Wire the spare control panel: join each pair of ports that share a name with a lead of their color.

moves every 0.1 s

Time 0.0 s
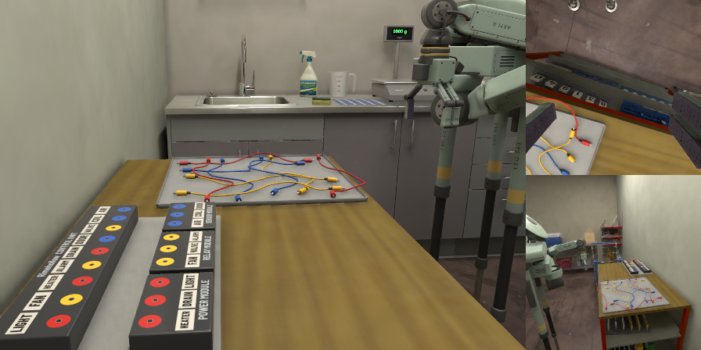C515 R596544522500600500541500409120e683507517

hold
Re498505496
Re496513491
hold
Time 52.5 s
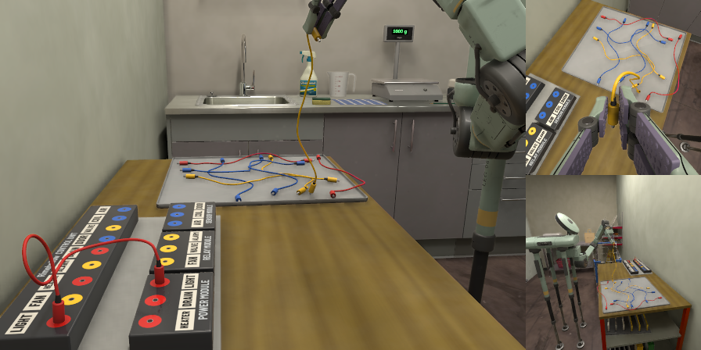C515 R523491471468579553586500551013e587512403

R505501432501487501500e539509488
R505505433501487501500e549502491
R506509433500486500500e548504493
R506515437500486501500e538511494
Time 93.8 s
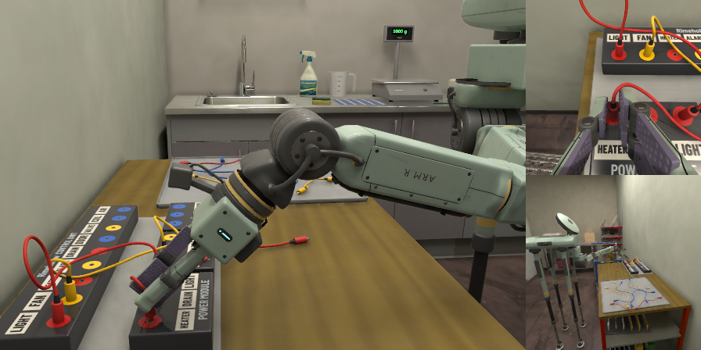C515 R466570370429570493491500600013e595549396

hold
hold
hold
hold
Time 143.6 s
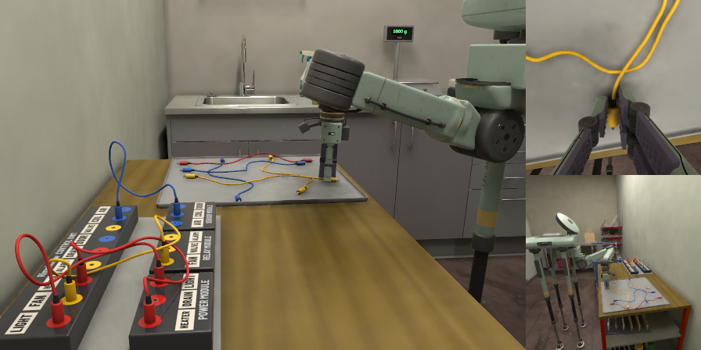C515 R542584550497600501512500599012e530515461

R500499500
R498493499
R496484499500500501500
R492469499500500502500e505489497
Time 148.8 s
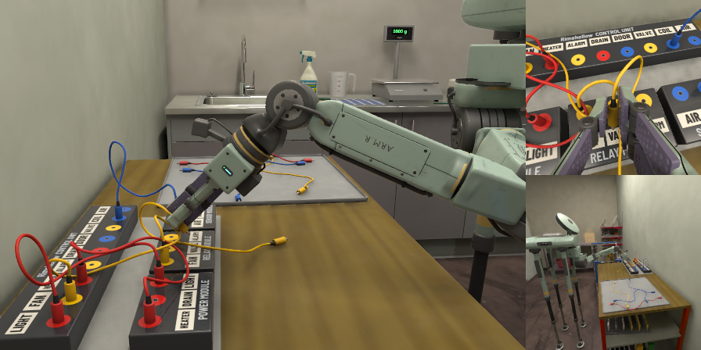C515 R465566420430571508512500599012e592552397

R469514505
R473505504
R480501503
R489499502
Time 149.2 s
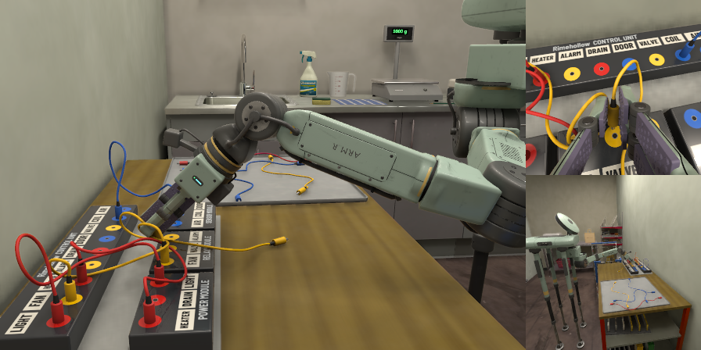C515 R455569421430571508512500599012e583553399

hold
hold
hold
R504504501
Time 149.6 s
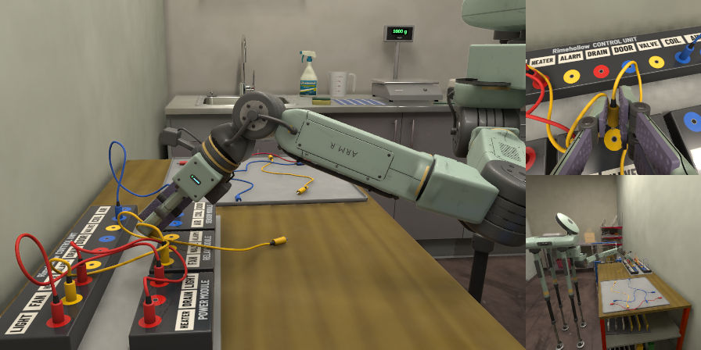C515 R454569421429570508512501599012e582552400

R508506501
R507507500
R504507500
R502505500
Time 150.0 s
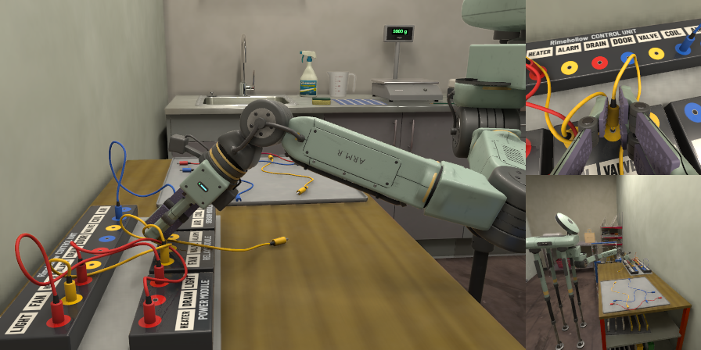C515 R457571422429570508512500599013e585554399

R501503500
R502501500
R504500499
R506498499
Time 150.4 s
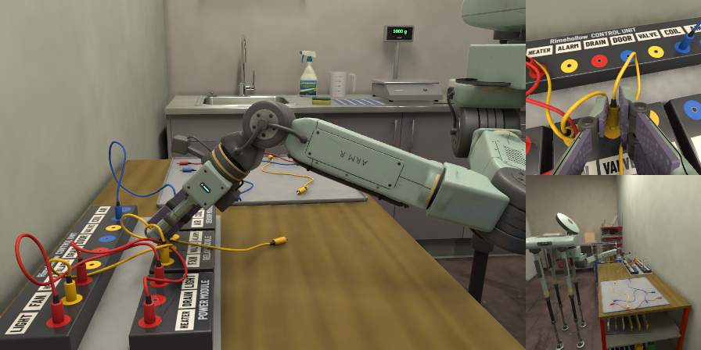C515 R458571422429570508512501599013e586555399

R508497499
R510498499
R510499499
R507500499
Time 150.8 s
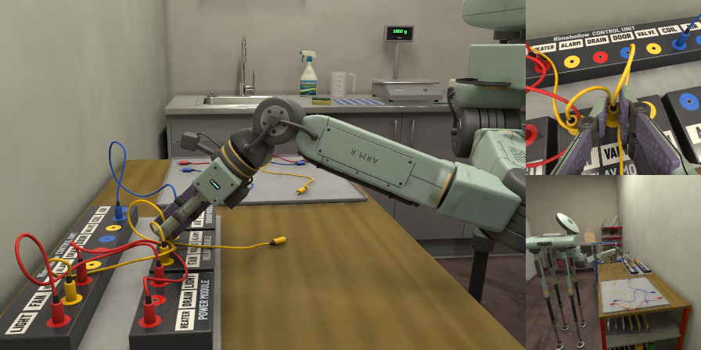C515 R462570421429570508512501599013e589555398

hold
hold
hold
R500501500500500499490
hold
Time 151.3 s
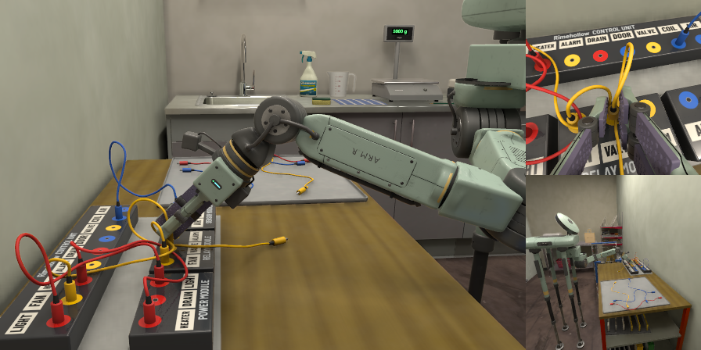C515 R462570421429570508512500599013e589555398

hold
hold
hold
hold
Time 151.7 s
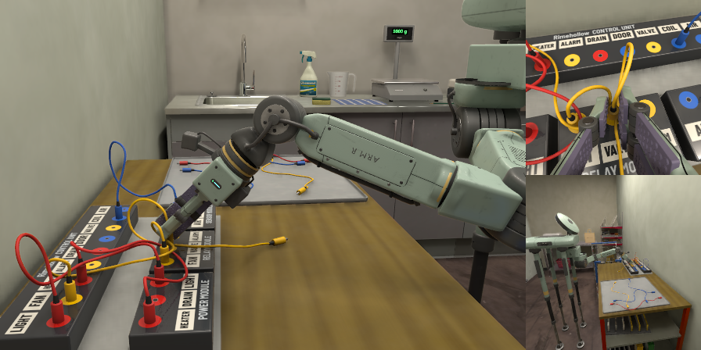C515 R462570421429570508512500599012e589555398

R500502500
R499503500
R499503500500502500500
R498503499500505500500
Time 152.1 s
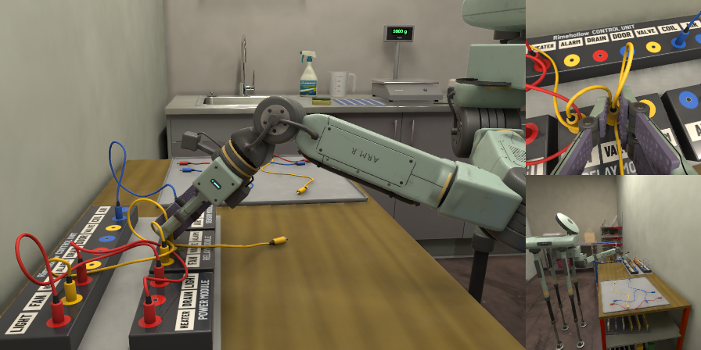C515 R462570421429570509513501599012e589555398

R499503499501509500500
R499502499500513500500
R499502500500516500500
R499502500499517499500
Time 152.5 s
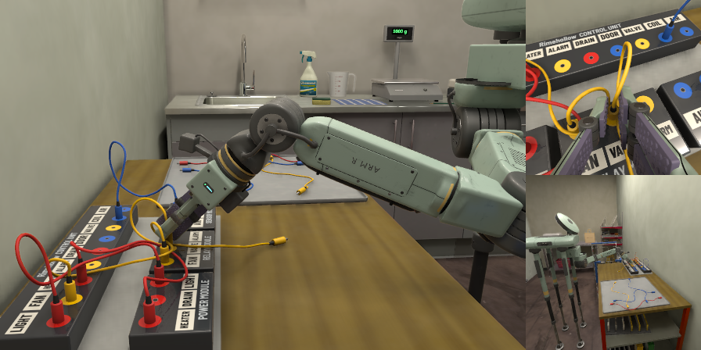C515 R461570421432570521530500596012e588557398

R499502500499517500500
R500502499500515500500
R500502499500512500500
R500502500499509500500
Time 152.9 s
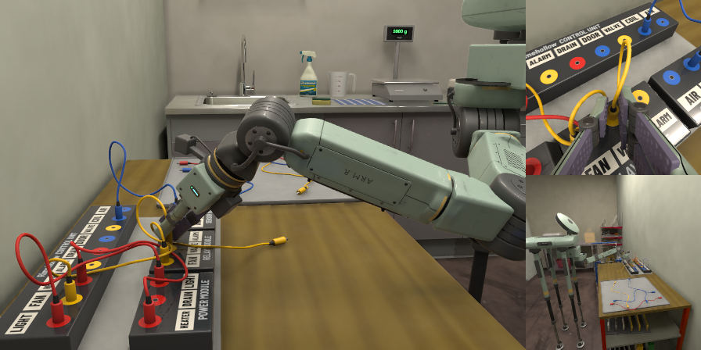C515 R461570421438570535549500587012e585557400

R500502500499506500500
hold
hold
R499507500500500499500
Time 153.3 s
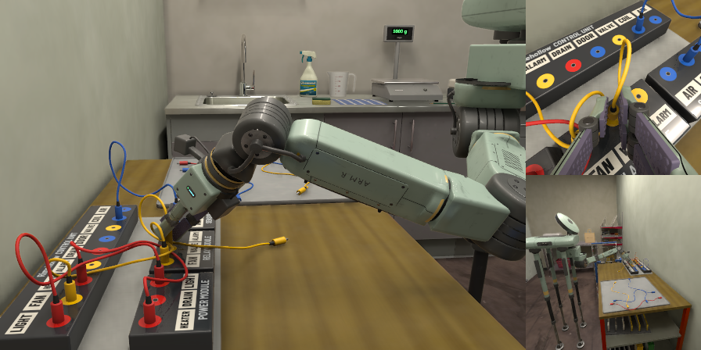C515 R461570421440570538554501584012e584558400

R499513500
R500521499
R500526499
R500526499
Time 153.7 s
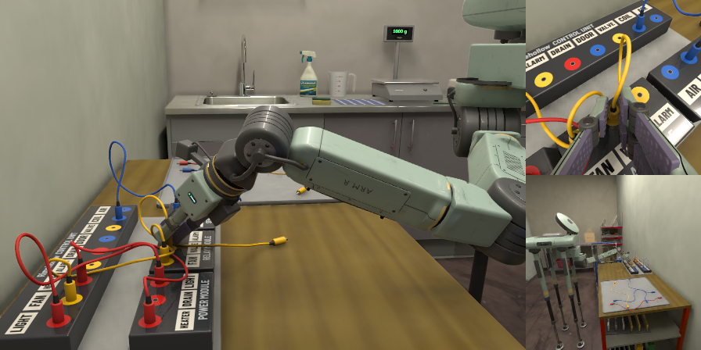C515 R461572421438568539554501584012e584560400

hold
R499524500
hold
R499522500
R499513500
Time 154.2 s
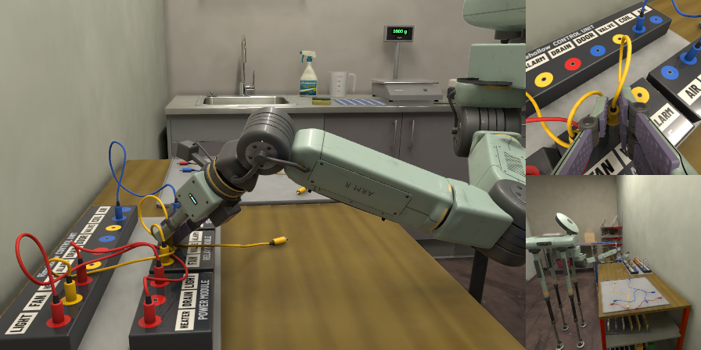C515 R461572421438568539554501584012e585560400

R499503500498500496511
R500501500
hold
hold
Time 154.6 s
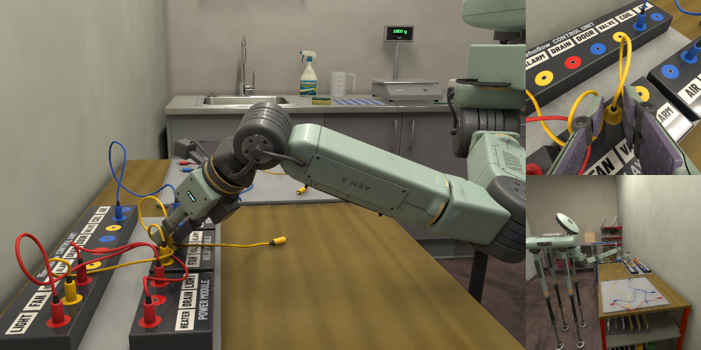C515 R462572420440570538554500584022e584559400

R500501500
R503496498
R508488494
R517473489
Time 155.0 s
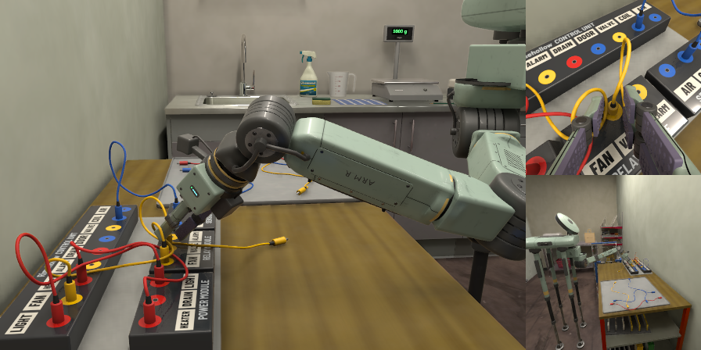C515 R464568419440570538554500584023e585557399

R525461485
R529460488499497497500
R531465494497492494500e519477494
R531477507495483489500e520469494
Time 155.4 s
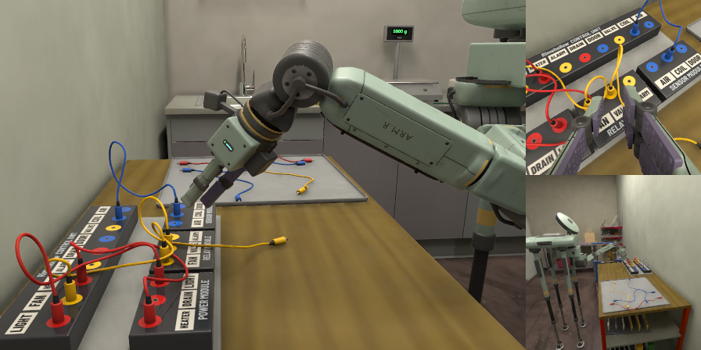C515 R476553415441575531546500589023e592549396

R531491519494475483500
R530504530494469478500
R528510536496466476500
R527515539499465474500
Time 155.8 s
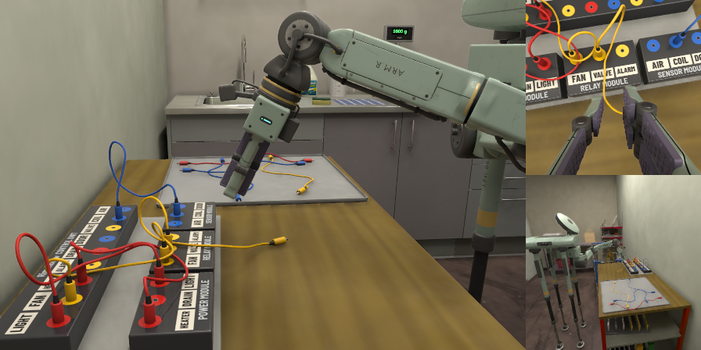C515 R489555428461592501502500600023e595529397

R527518540503464474500
R526522539506465476500
R524529537508467477500
R519537530508474482500
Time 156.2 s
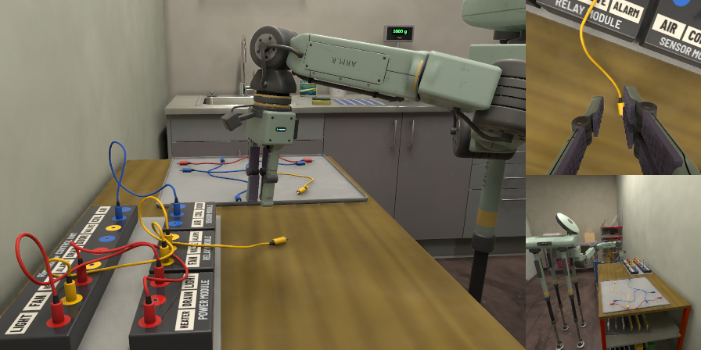C515 R500565444495600497454500589023e583518403

R514542523507481487500
R508535513505490493500
R503523505
R501512501
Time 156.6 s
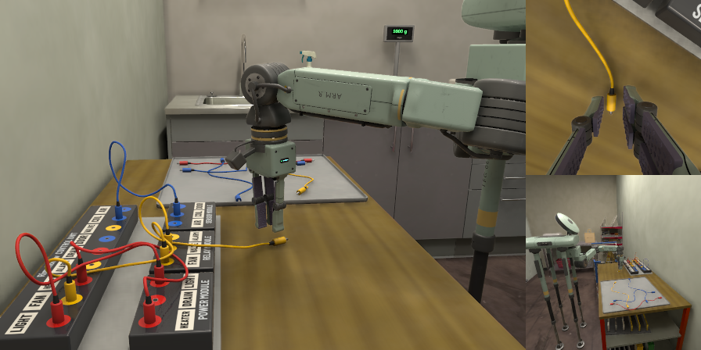C515 R503578448504600503443500582023e579524403

hold
hold
hold
R500504499500501500500
R500509499500502500500
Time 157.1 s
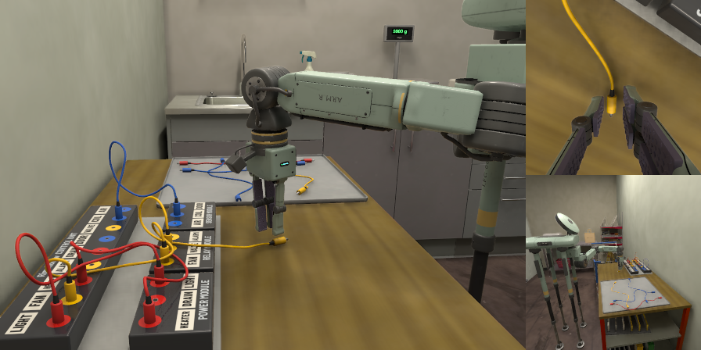C515 R503579448504600503444500583023e579524402

R500513499500503500500
R500514499500503500500
R500513499
R500510500
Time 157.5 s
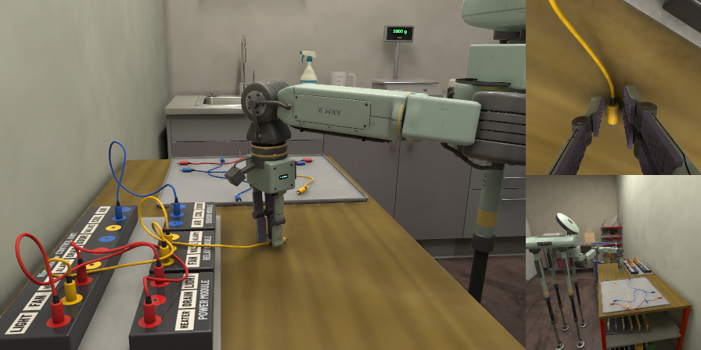C515 R503585448504600503447500585023e579527402

R500505500
R500502500
hold
R500500500500500500489
hold
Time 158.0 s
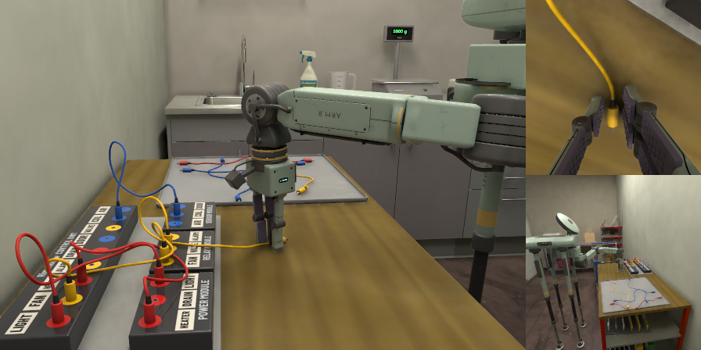C515 R503586448504600503447500585021e579528402

hold
hold
R500500500500500500497
hold
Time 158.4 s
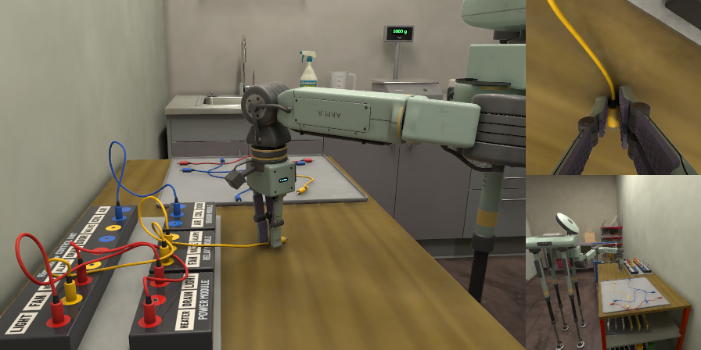C515 R503586448504600503447500585013e579528402

hold
R500500500500500500496
R500500500500500500509
hold
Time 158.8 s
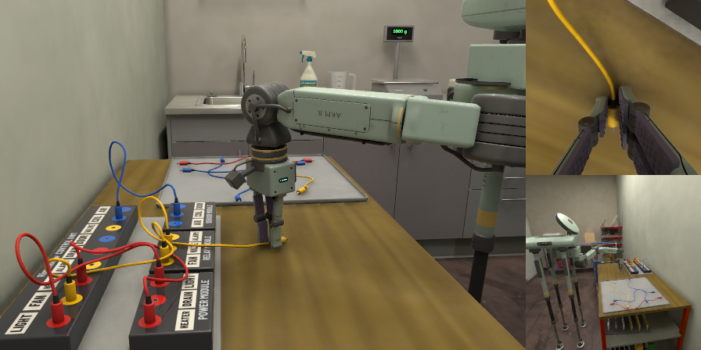C515 R503586448504600503447500585012e579528402

hold
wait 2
R499493500499500501500
R496484499499500502500e500495501
R493469499498500503500e497488504
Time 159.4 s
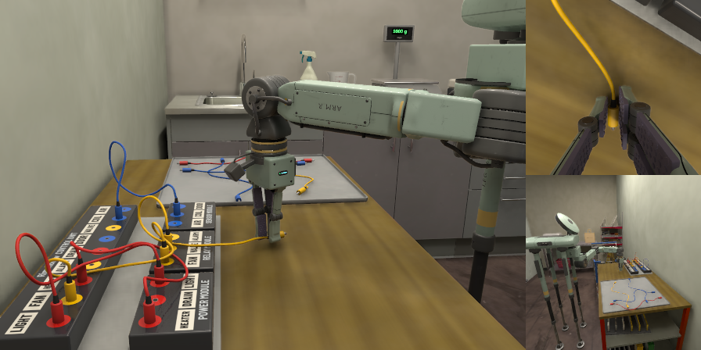C515 R502581447502600502447500585013e579527402

R488456499497501504500
R481446499495501507500
R474445499494501510500
R464449499492501513500
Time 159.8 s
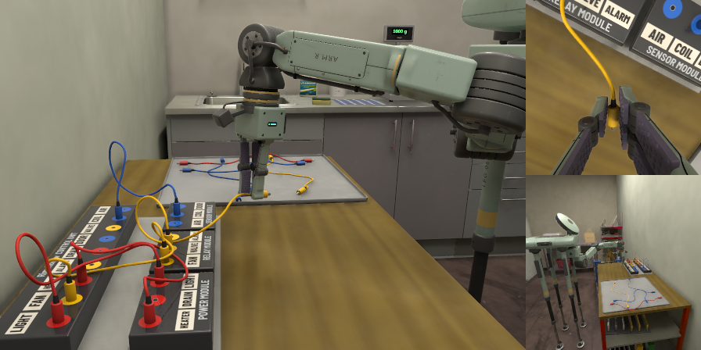C515 R493559447490599494448500585013e577516406

R455455499491501515500
R448464500490501517500
R443471500488501519500e475495516
R440478499488501520500e473505514
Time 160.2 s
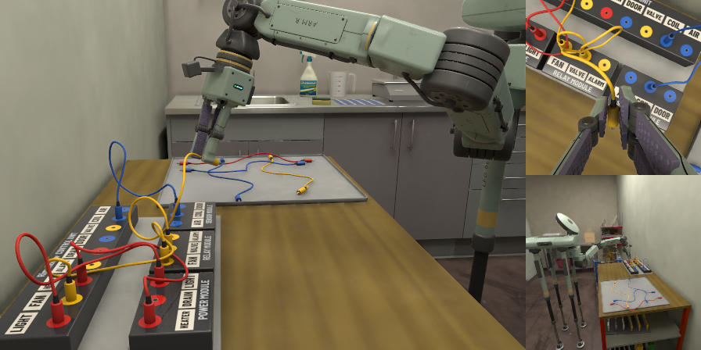C515 R471544447467592480449500586013e568509414

R437482499488501521500e474505515
R438487499488501521500
R443494500489501519500
R453510500491501516500
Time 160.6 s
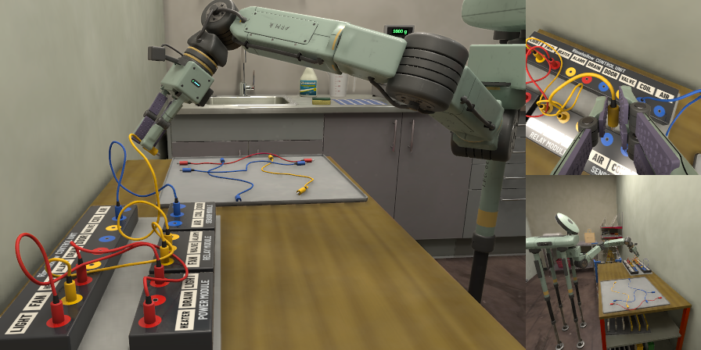C515 R446540447444576468450500587013e558510421

R464527499493501512500
R478542498496501507500
R488551497498501503500
R491552496
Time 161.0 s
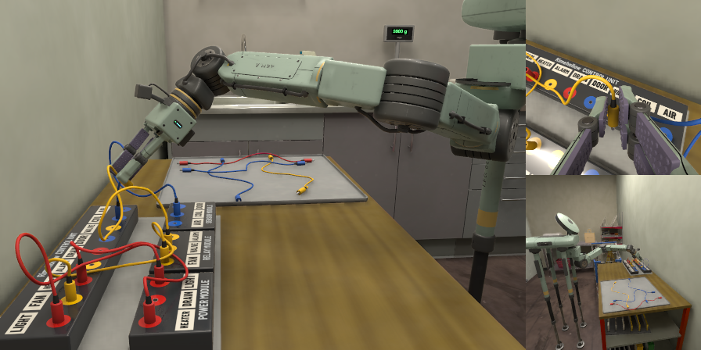C515 R438554447437569464451500587013e553518421

R489544494
R482530490
R477516486
R479506487
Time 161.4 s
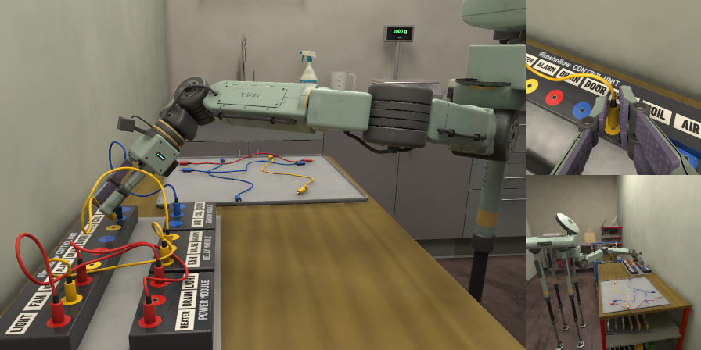C515 R429568442437569464451501587013e549526423

R484502490500500501500
R491501495
hold
hold
hold
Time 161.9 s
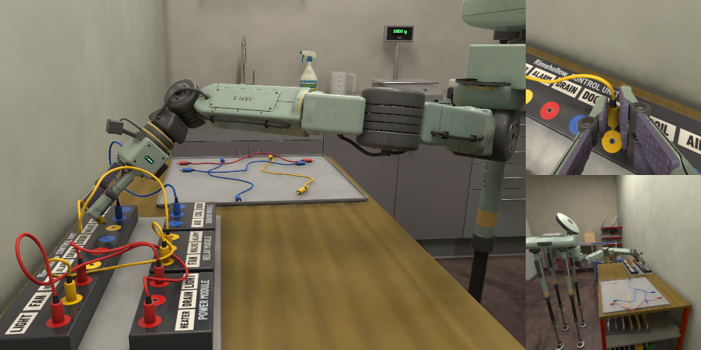C515 R426569440437569464451500587013e547528424

R505502502
R508505504
R507506503
R504506502
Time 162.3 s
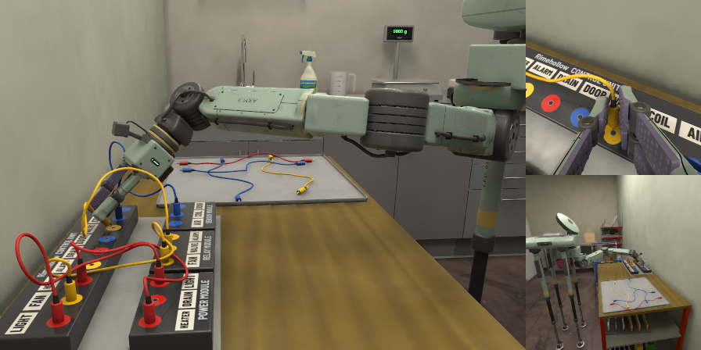C515 R428570441437569464451500587013e548528423

R502505502
hold
R502501501
R503500502
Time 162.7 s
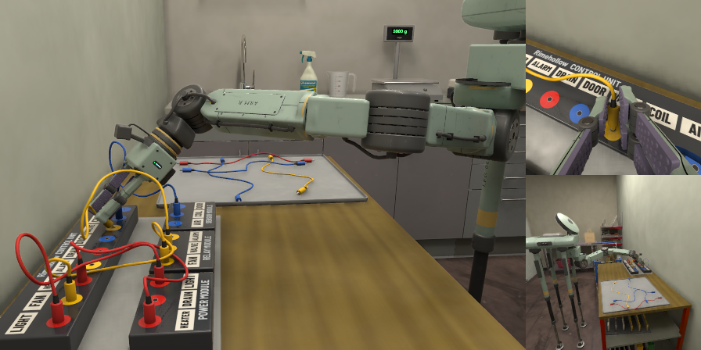C515 R429571442437569464451500587013e548528422

R505498503
R508496504
R510497505
R509499505
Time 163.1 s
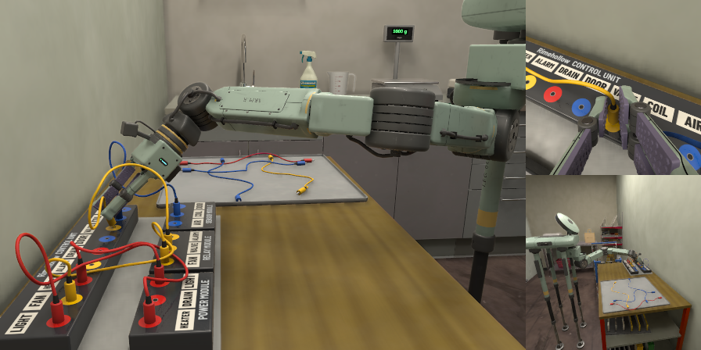C515 R432570443436568464451500587013e550527421

R505500503
R502501501
hold
hold
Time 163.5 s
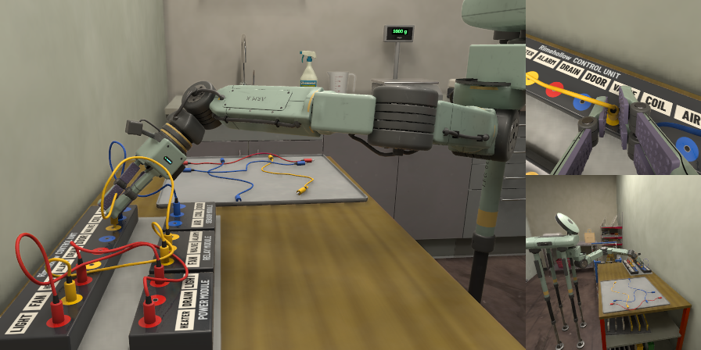C515 R433570444436568464451500587013e550527421

hold
hold
hold
hold
R500501500500500500490
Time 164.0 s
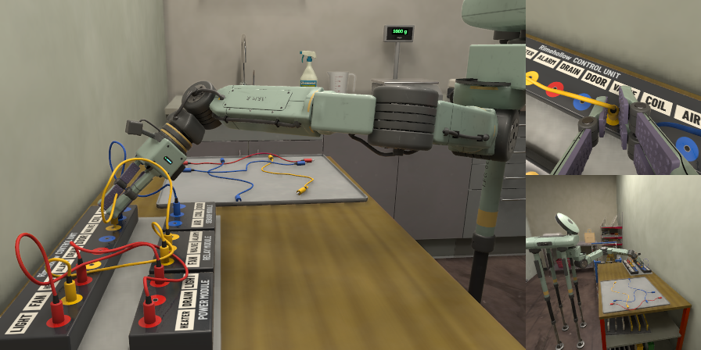C515 R433570444436568464451500587013e550527421

hold
hold
hold
hold
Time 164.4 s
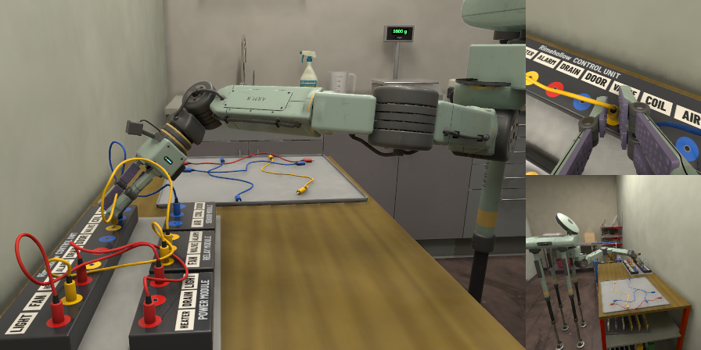C515 R433570444436568464451500587012e550527421

hold
R500501500500500499500
R498501499501500498500
R497502498
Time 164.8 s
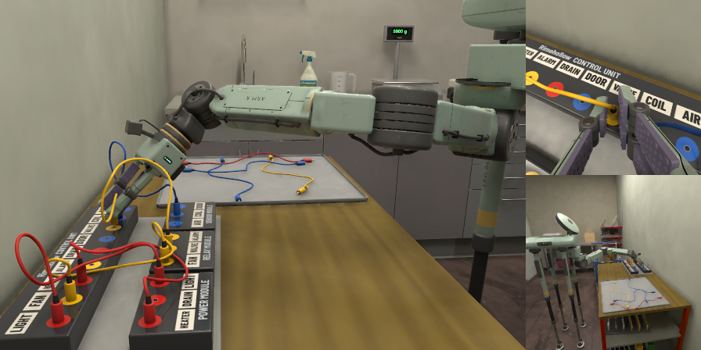C515 R433570444437569465451500587011e550527421

R497508498501500499500
R498514499
R499522499
R499530499
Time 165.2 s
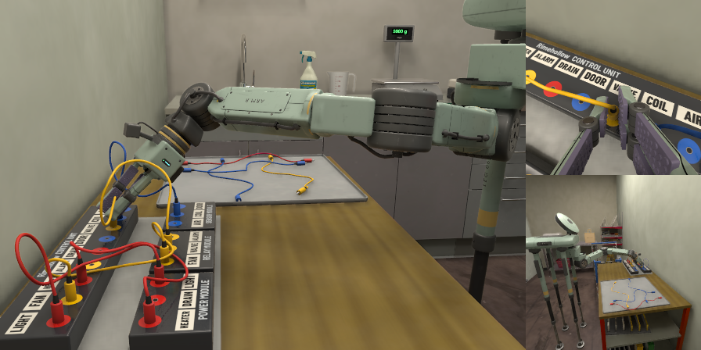C515 R432571443437569465451499587011e550528421

R499528499
hold
hold
R499514499
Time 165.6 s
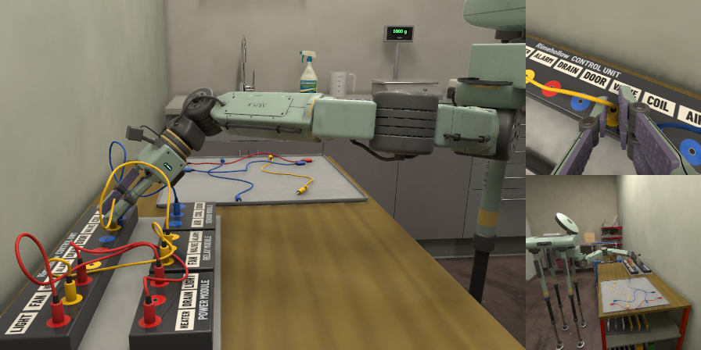C515 R432572443435567464451499587011e550529421

R499504499502500495511
R499501500501500496500
hold
hold
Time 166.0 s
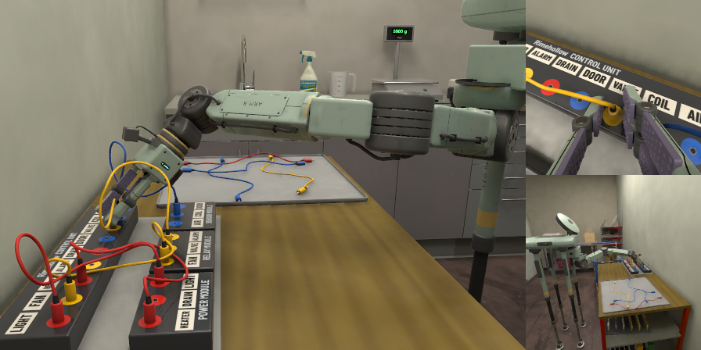C515 R432572443438570465451500587023e549528421

R500498500
R503494502
R509486505
R517473509
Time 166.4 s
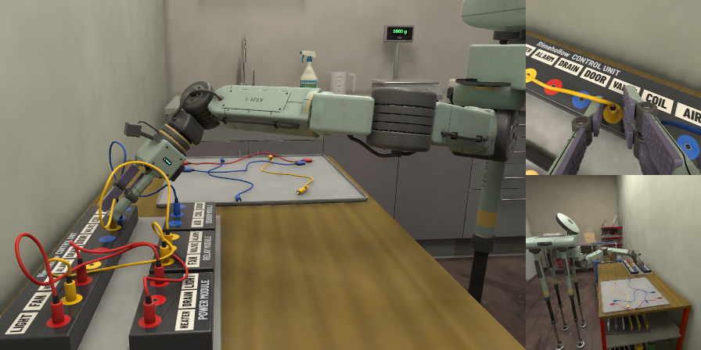C515 R434570444438570465451500587023e550527421

R525463514
R533458520501500499500
R539459525502500497500
R544469530503500494500
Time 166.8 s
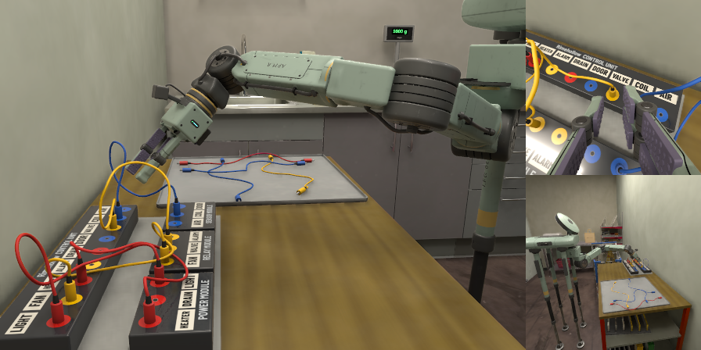C515 R447553452439571466451500587023e557517419

R549480535504500492500
R551491538506500490500e504495499
R553498540506500488500e499504499
R553502540507501488500e496504502
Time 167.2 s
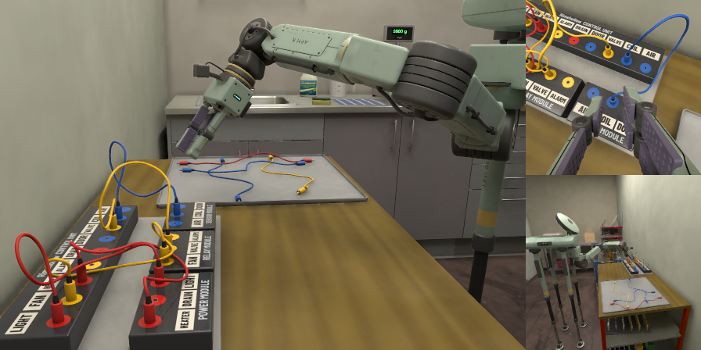C515 R468547467448581472452500588023e559513418

R553502542507501488500e497495505
R550502545506500488500e495487510
R546503548506500488500e490487515
R542504553506500488500
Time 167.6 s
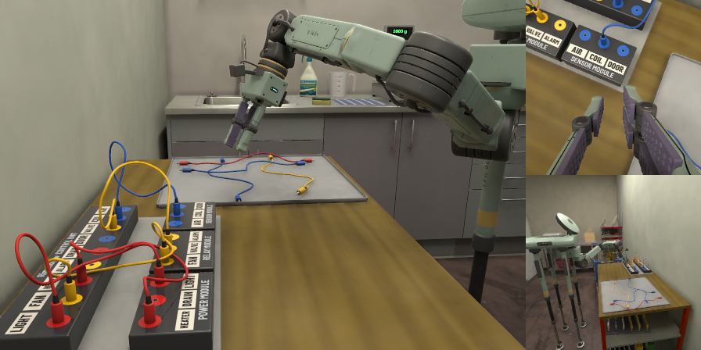C515 R489548485461590479452500588023e557510421

R538505555506501489500
R533506559505501490500
R528507562505500491500
R522507563505500491500
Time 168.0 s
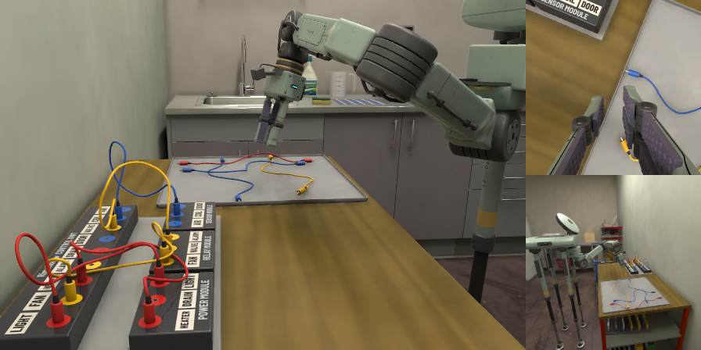C515 R503551509474595486453500588023e548507433

R518508564504501492500e466506545
R515508565504501493500e466510549
R514509566504500494500e471508551
R513508564504500494500e477505553
